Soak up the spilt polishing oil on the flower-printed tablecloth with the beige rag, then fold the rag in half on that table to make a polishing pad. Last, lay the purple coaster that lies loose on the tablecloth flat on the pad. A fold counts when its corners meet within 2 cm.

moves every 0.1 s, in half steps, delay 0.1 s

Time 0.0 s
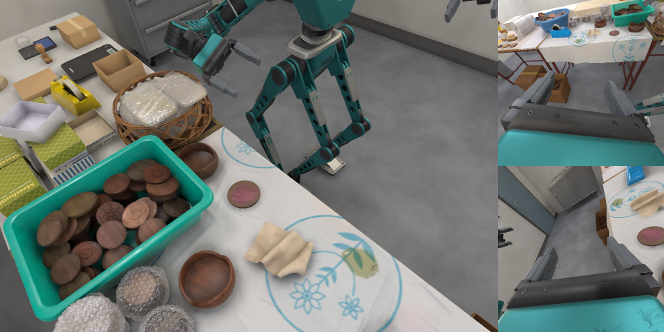C550 R488621424580532449440538429094e458632519 L632615464446536424432535564094e656631570

hold
R500498496494498504500
R500498492486496510497
R502496484474492520500
R504492476460486532497
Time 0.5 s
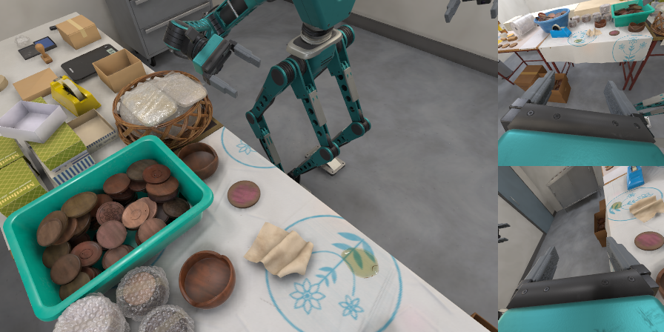C550 R488621422579533448440524424091e458633517 L632615464446536424432535564094e656631570

R506490470448482542500
R506490466440478550497
R504490464436474556500
R504492462436472558497
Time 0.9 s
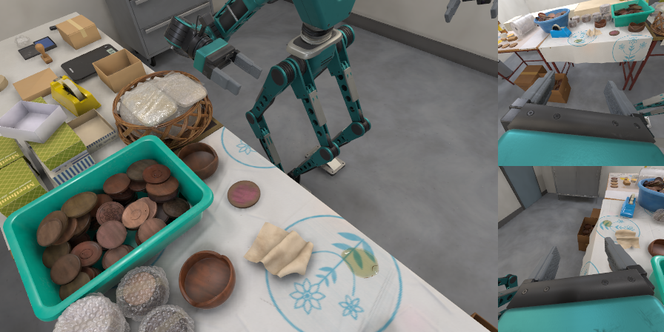C550 R489619415575538446456468416085e457636507 L632615464446536424432535564094e656631570

R504494460438472560500
R506494460442470562497
R506496462444468562500
R504498460446466564500
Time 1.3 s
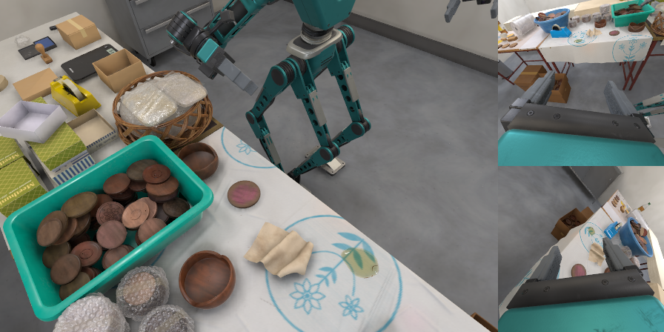C550 R490618406568546443501422437079e454635497 L632615464446536424432535564094e656631570

R504500460448466564500
R504502462452464566494
R502502462456460568500
R502504460458458568500
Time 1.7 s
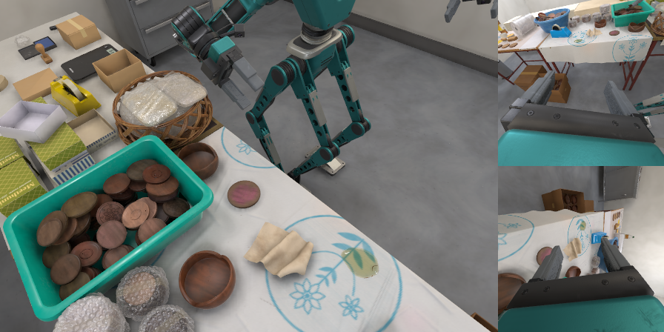C550 R491618397558557442555420476073e450630487 L632615464446536424432535564094e656631570

R502506460460458568500
R504508462462456568495
R504508462464452568500
R502510460468452570497e480452462
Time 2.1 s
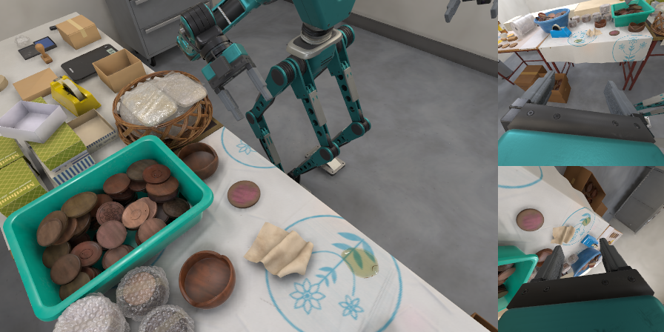C550 R492619389545567442589459522068e446623478 L632615464446536424432535564094e656631570

R502512460472450570500e480446460
R502512462476448570497e488454456
R500516462478448570500e496464456
R502516460480446568497e506476452
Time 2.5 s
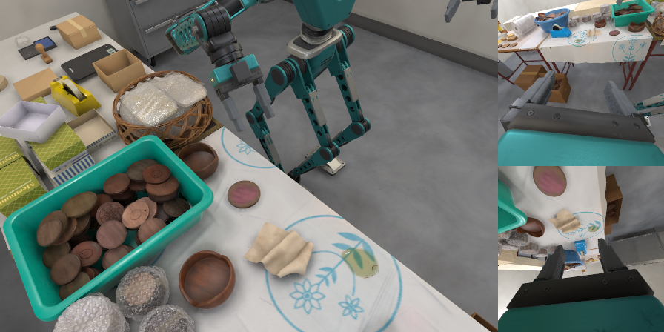C550 R492622380529577443579514559062e443612469 L632615464446536424432535564094e656631570

R502516460484446568500e506472452
R502516460488446570497e508464448
R500520462492444570500e510464450
R500520462494444570497e512460452
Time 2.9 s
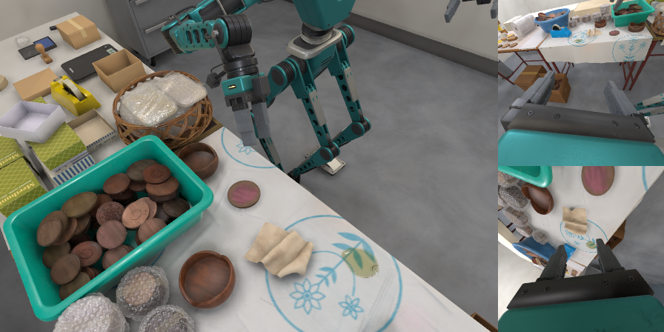C550 R493626371511582444530551580056e445605458 L632616464446536424432535564094e656631570

R500522462498444570500e514456452
R502524460502444570497e520462450
R500526460508444570500
R500526458512444570500
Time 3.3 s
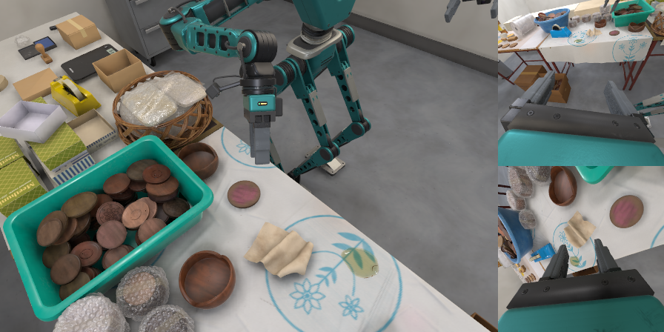C550 R493632362490583445465549580050e449595446 L632615464446536424432535564094e656631570

R502532456516442568500
R504540454520440562500
R500550456520448550500e552446450
R496556458518462536500e554444456
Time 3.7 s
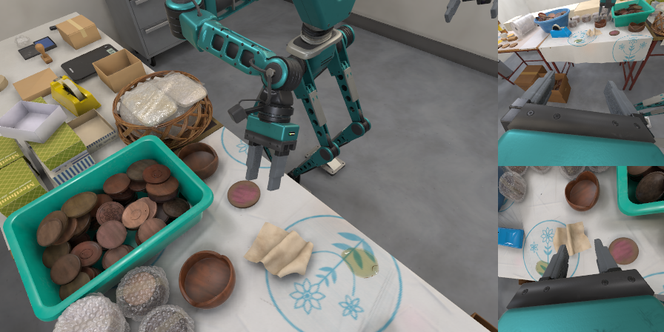C550 R493641352473582449420511559050e459582434 L632615464446536424432535564094e656630570

R494558464512478520500e554454460
R492554472e548468468
R490550480e540478476
R492540484e534488480
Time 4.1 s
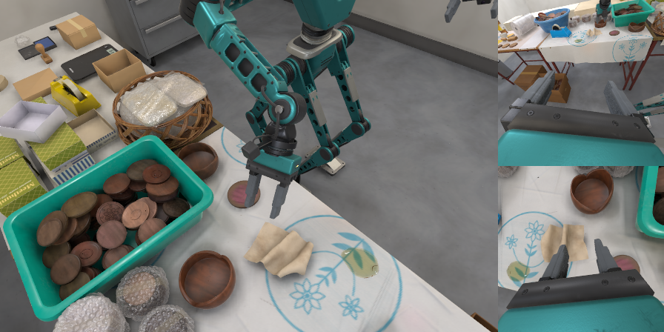C550 R491653345471582450414500551050e470574426 L632615464446536424432535564094e656631570

R496526490e524494486
R498512498500500500500
hold
hold
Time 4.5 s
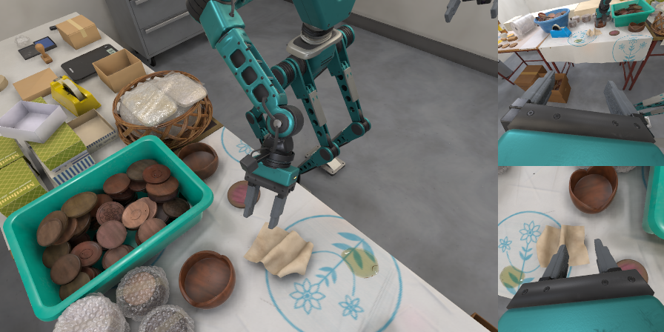C550 R490656344471582450414500551050e474573424 L632615464446536424432535564094e656631570

hold
R498498500
R494492500
R486484498500500502500
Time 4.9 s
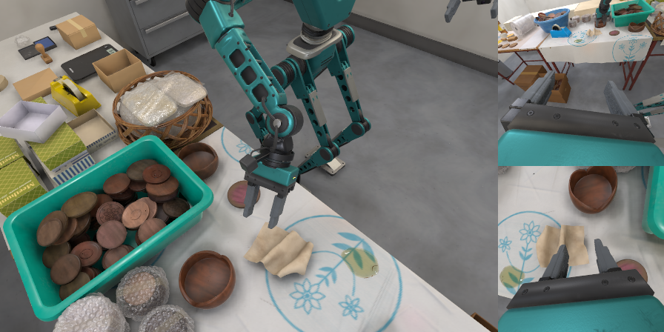C550 R490656344471582450414500551050e473573425 L632615464446536424432535564094e656631570

R480476498498502504500
R472468498496502504500e468508520
R466462500496502504500e460516524
R462460504498502506500e460520526
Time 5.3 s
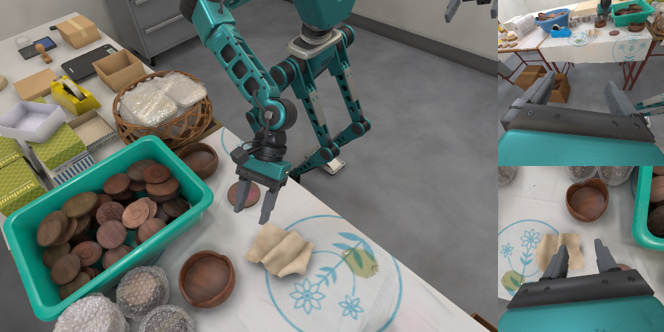C550 R484649344468580449415499552050e466575429 L632615464446536424432535564094e656631570

R462458506498502506500
R464460508498502504500
R468464512
R474470516500502502500
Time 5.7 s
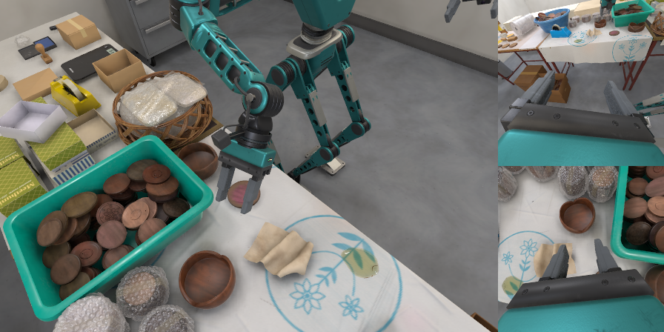C550 R476640346465578449415497553050e457583435 L632615464446536424432535564094e656631570

R482474516e480556524
R492478516e490558516
R502482516502500498500e500562510
R508486516e508568508
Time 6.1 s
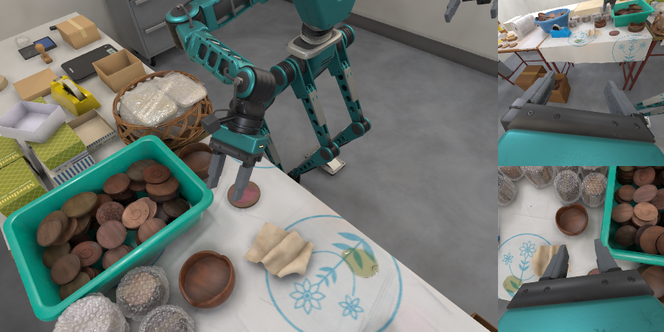C550 R474635349465579449416497553050e455596440 L632615464446536424432535564094e656631570

R514486514502500496500e516564502
R520486512502498496500e520552498
R524488510502498496500e524544494
R524490510502498496500e526542494
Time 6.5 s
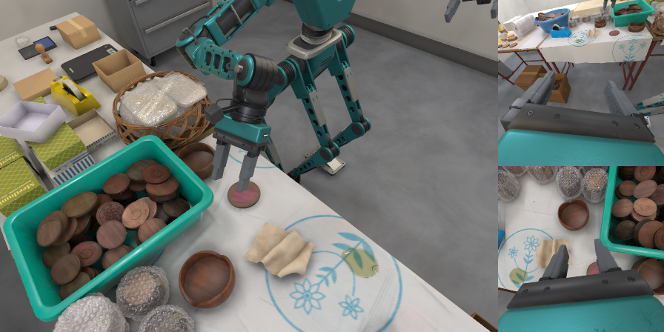C550 R478632352468581450415499552050e459609440 L632615464446536424432535564094e656631570

R520490506502498496500e524534494
R516492504e520522494
R512496504e512514496
R506498502e506508498
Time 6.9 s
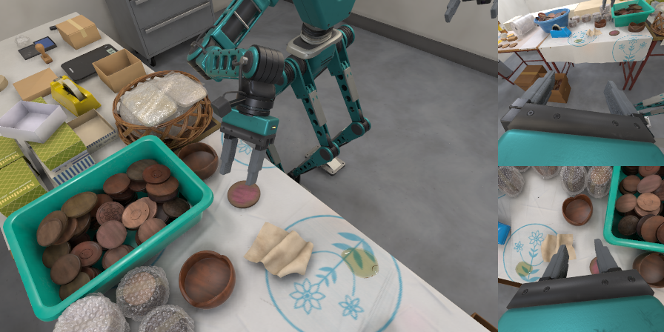C550 R482630353470582451414500552050e463614438 L632616464446536424432535564094e656631570

hold
hold
hold
R502516492
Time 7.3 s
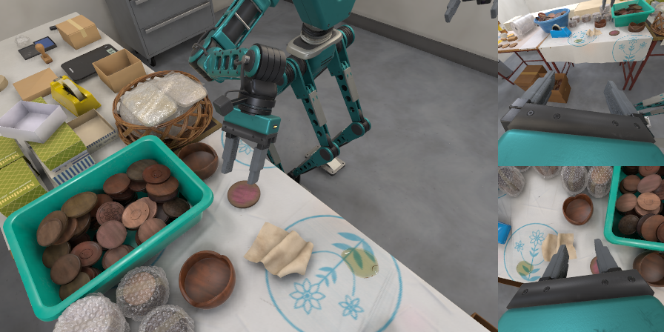C550 R482630353470582451414500552050e464615438 L632615464446536424432535564094e656631570

R506536484
R512558472
R516572464500500498500
R516580462
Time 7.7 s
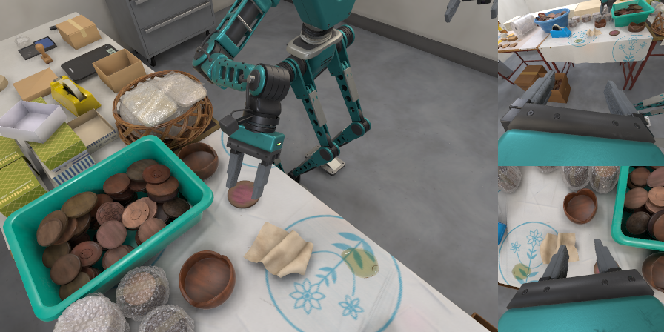C550 R484642348470582451414500552050e467618437 L632615464446536424432535564094e656631570

R516582464500502500500
R514578466
R512572470
R506566480
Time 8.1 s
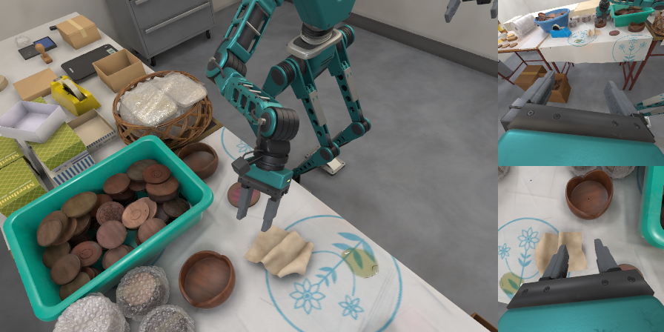C550 R487659340470582452415500553050e475623434 L632615464446536424432535564094e656631570

R502558488
R502544492
R502532496
R500522500
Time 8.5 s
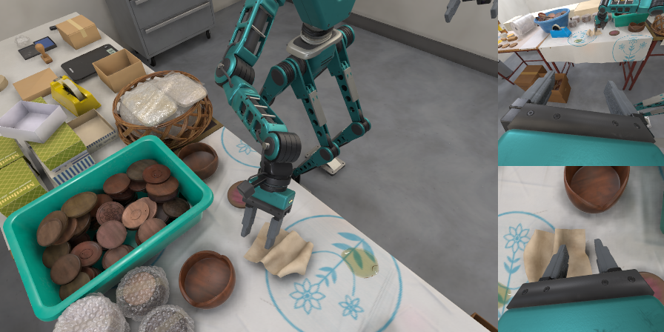C550 R488669338470582451415500553050e479625434 L632615464446536424432535564094e656631570

R498516500500500500488
R500508500
R500508502500500500476
hold
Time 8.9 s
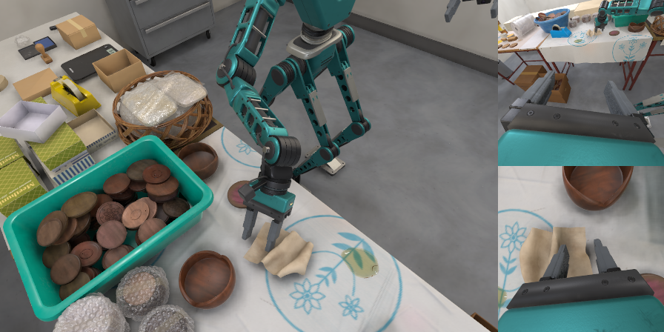C550 R488671338470582450415501552040e479626434 L633615464446536424432535564094e656631570

R496506502502500502473e506506502
hold
R500504502502500500490
R498506502502500500493
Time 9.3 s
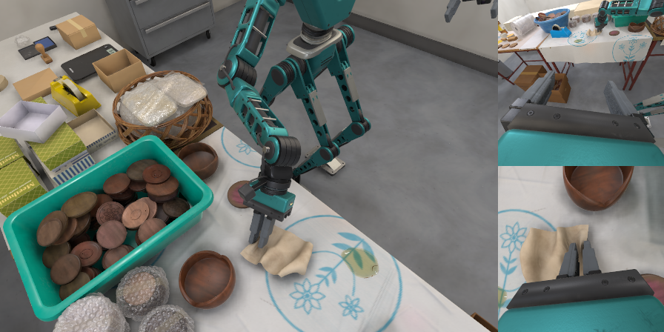C550 R488671338470582450415501552012e479627435 L632615464446536424432535564094e656631570

R498506502502500500494
hold
R500504502
hold
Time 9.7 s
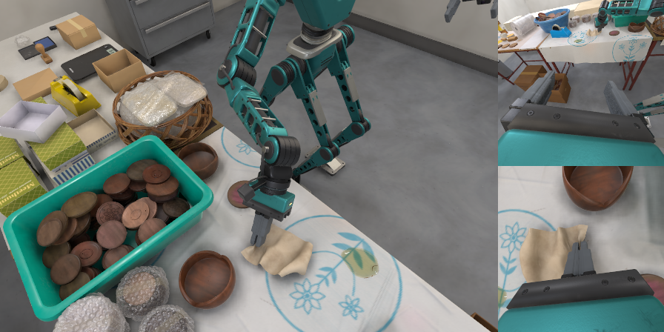C550 R488671338470582451415500552003e479627435 L632615464446536424432535564094e656631570

hold
R500502500
R502490500
R506472498
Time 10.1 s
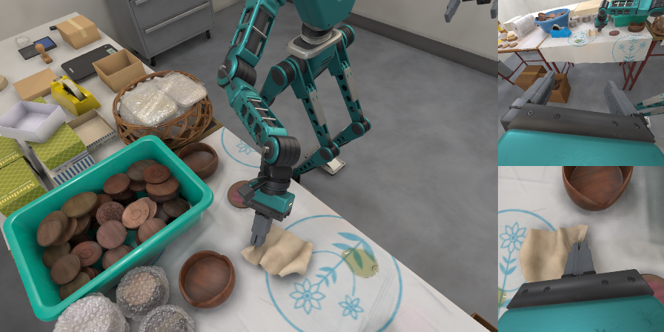C550 R488670338470582451415500552002e479626434 L632615464446536424432535564094e656631570

R508446492500500500495
R512428488500502500500
R524424486498504498500
R540428486496506496500
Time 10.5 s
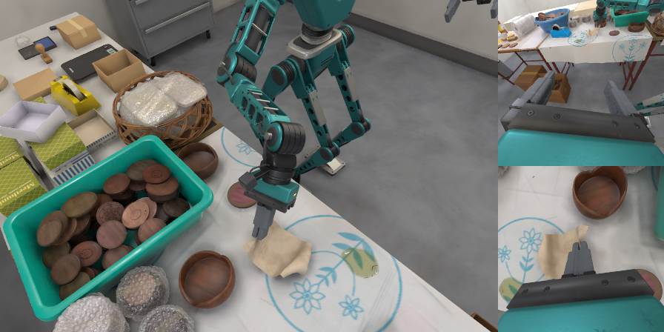C550 R491656336470582451415501553002e481622431 L632615464446536424432535564094e656631570

R558436486494512494500
R574440483494516490500
R582442483492516490500
R584444483490516490500
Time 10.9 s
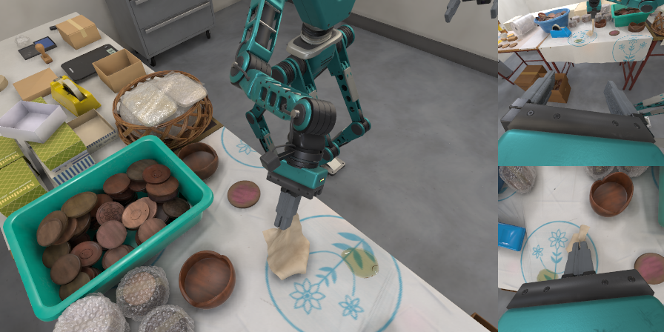C550 R506642333470581450422509562002e493618424 L632615464446536424432535564094e656631570

R582444481490516490500
R584446479490516488500
R586458477488512486500
R588470471484508484500
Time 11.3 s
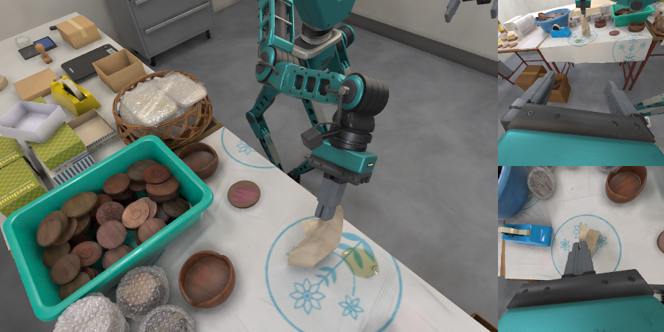C550 R525631328472580447431521569002e509612419 L632615464446536424432535564094e656631570

R592486461480504480500
R596500455476502476500
R596506453474500474500
R592504455474500476500
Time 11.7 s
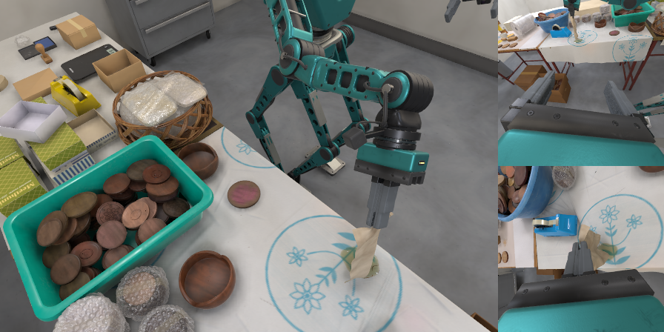C550 R546629319483574435438543565002e523608418 L632615464446536424432535564094e656631570

R570504466480500482500
R546504478488498488500
R522502488494498494500
hold
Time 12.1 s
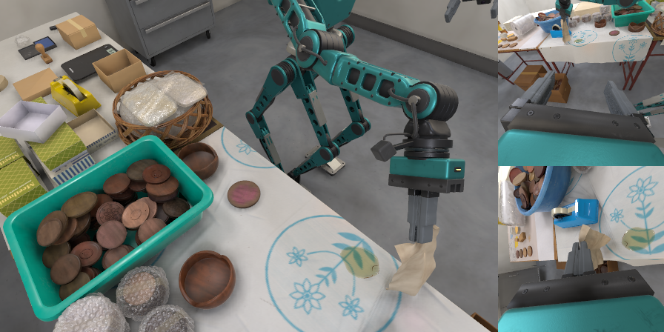C550 R557630314490568428442555560002e530604419 L632615464446536424432535564094e656631570

R500500500
hold
hold
hold
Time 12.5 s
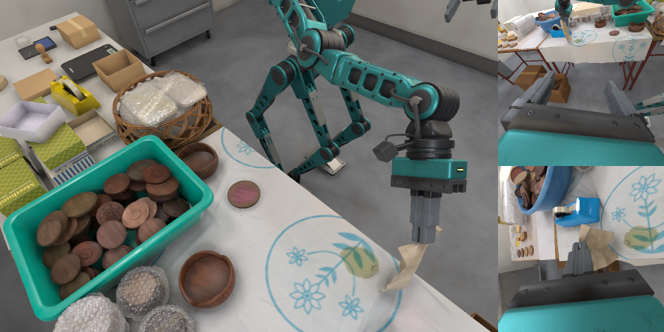C550 R557630314490568427442555560002e530604419 L632615464446536424432535564094e656631570

hold
hold
R500500500
hold
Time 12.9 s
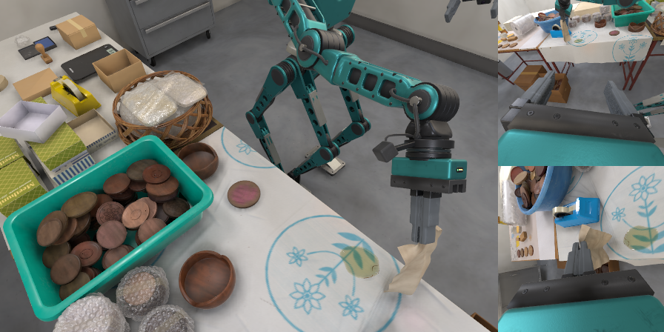C550 R557630314490568428442555560002e530604419 L632615464446536424432535564094e656631570

R494508508502500502500
R484520516506500506500
R470538528512500512500
R462554540516500516500
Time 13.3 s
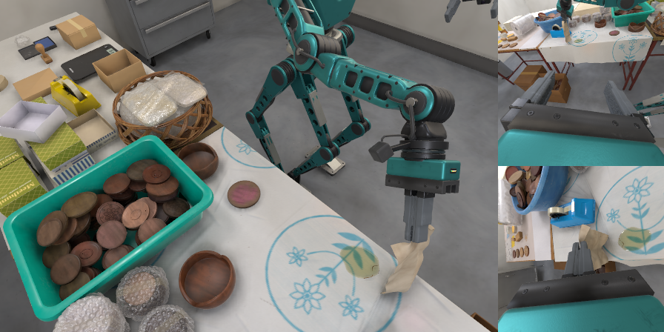C550 R554634318487571431440550562002e527609419 L632615464446536424432535564094e656631570

R458564544516500516500
R458568542516500514500
R460570542514502512500
R460570542514502512500
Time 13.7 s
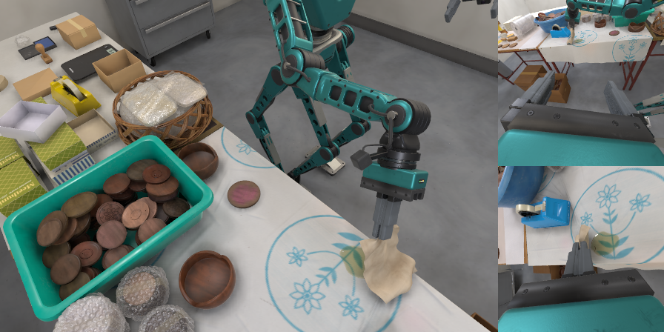C550 R545649327479577439435535567002e519619423 L632615464446536424432535564094e656631570

R462570540514500512500
R462566538512500512500
R468554534510500510500
R474538528508500508500e486524516
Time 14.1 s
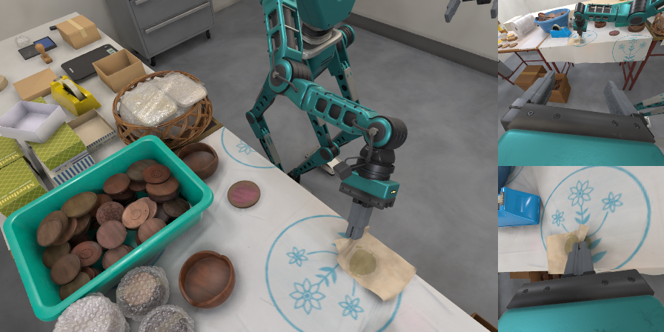C550 R537663336472580446433523570002e512627426 L632615464446536424432535564094e656631570

R478528522508500506500e490518512
R482524520506500506500
R484516516504500504500
R488508514502500502500
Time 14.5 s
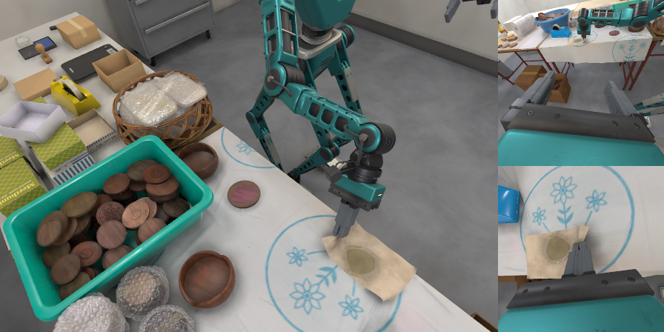C550 R532668340469581450432518571002e509630429 L632616464446536424432535564094e656631570

R492502508
hold
hold
R496500504
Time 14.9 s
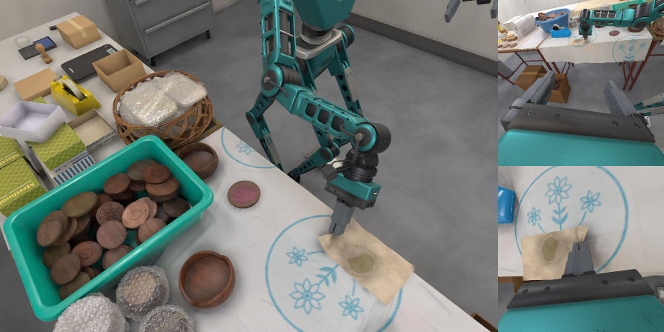C550 R531669341468581450432517571002e508631429 L632615464446536424432535564094e656631570

R492500508
R490500510
R492500510
R490500508
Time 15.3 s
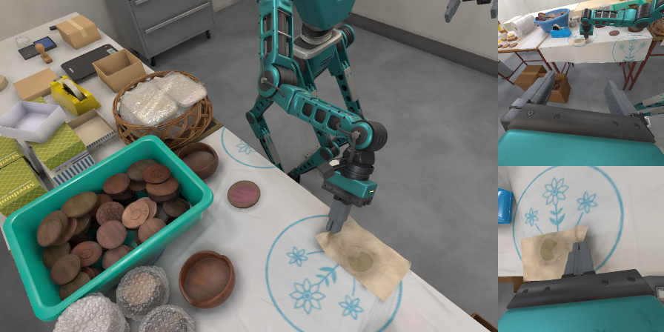C550 R530669343468581450432517571002e505632431 L632615464446536424432535564094e656631570

R490500508
R490500510
R492500510
R492500510
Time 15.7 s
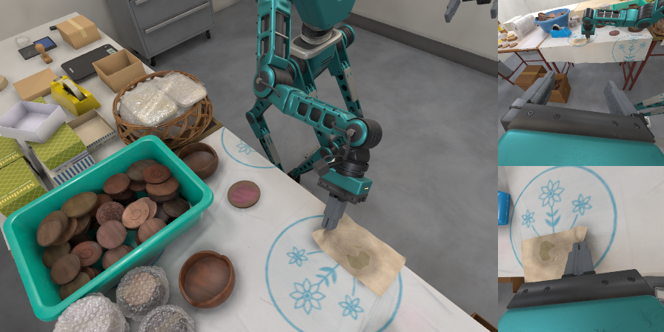C550 R528669345468581450432517571002e502633432 L632615464446536424432535564094e656631570

R490500510
R490500510
R490502510
R492500508
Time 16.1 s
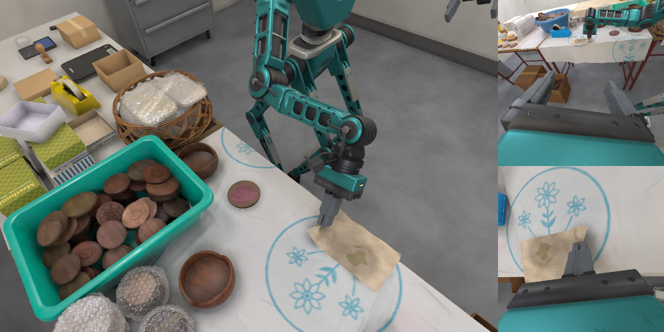C550 R525669347468581450432517571002e499634433 L632615464446536424432535564094e656631570

R490500510
R490500510
R492500508
R492500508
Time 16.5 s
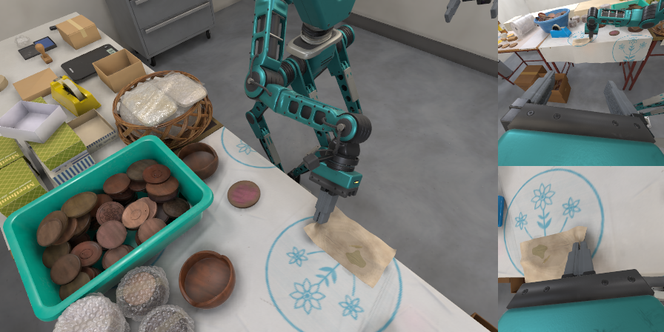C550 R524669349468581450432517571002e496635435 L632615464446536424432535564094e656631570

R490500510
R490500510
R490500510
R490500510
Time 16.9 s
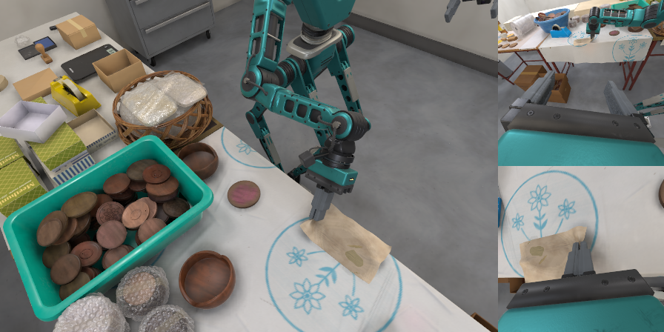C550 R521669351468581450432517571002e493635436 L632615464446536424432535564094e656631570

R492498510
R492490508
R492482508
R492474510502500500500
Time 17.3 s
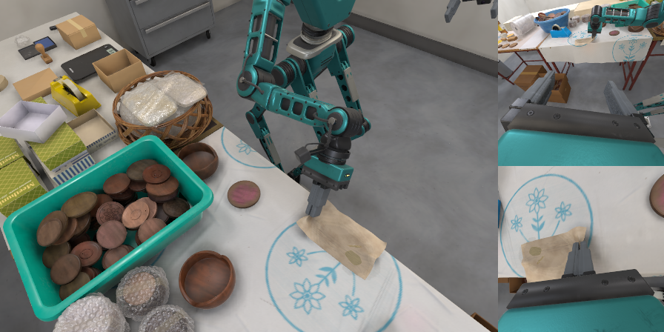C550 R520667353468581450432517571002e490635437 L632615464446536424432535564094e656631570

R492470508
R492472506
R496478504
R496482504
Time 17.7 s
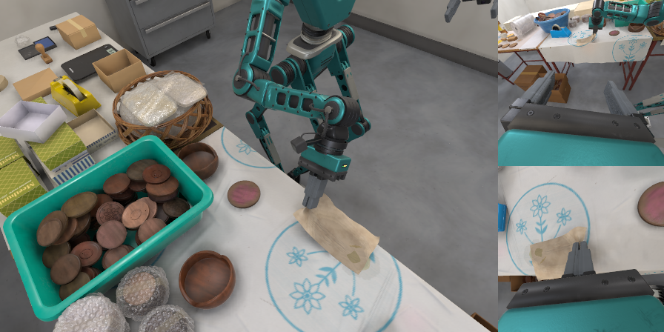C550 R518661355469581450432517571002e488634436 L632615464446536424432535564094e656631570

R496482504
R496484504
R496484502
R496484502
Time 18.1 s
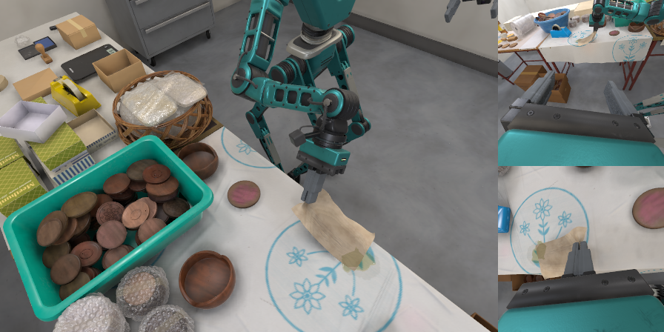C550 R517657356468581450432517571002e487633436 L632615464446536424432535564094e656631570

R498484504
R498484504
R496484504
R496482502
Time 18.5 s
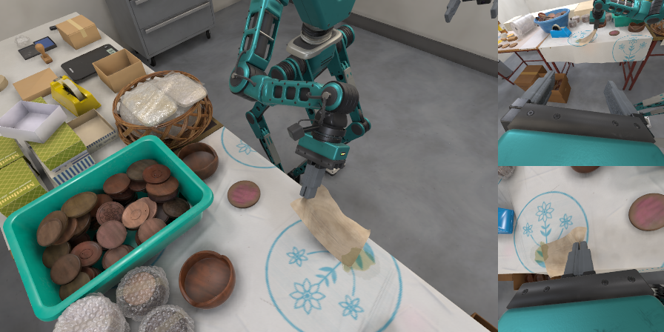C550 R517653357469581450432517571002e486632435 L632615464446536424432535564094e656631570

R498476502
R504458496496500498500
R510440488494500494500
R516428484492500492500e520484478
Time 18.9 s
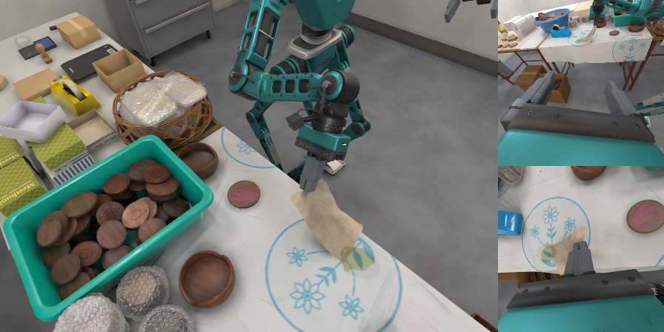C550 R517644356470580448432520571002e487629433 L632615464446536424432535564094e656631570

R520422480490500492500
R526430472490498492500
R532442462492496490500
R544466446492494488500
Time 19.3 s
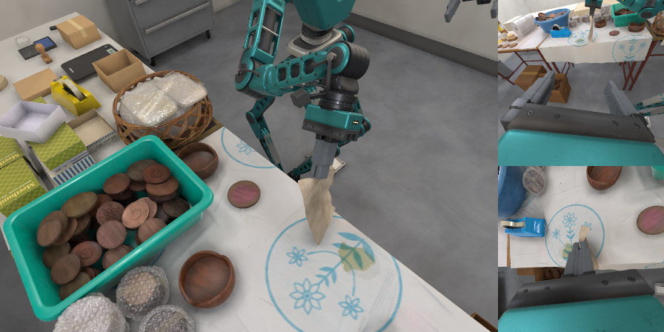C550 R523629349476579443433529568002e493624427 L632615464446536424432535564094e656631570

R556488430490490490500
R561498422488488490500
R561500420488486488500
R561502422490486488500
